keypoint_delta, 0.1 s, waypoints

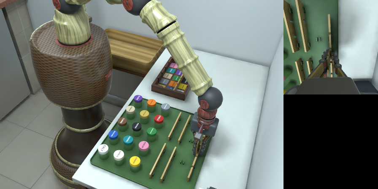R 234 919 702, 0 100 0, 91 0 -41, 5. Camera 1702, 0 66 75, 100 0 0

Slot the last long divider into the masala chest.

R500460499505500500495500504
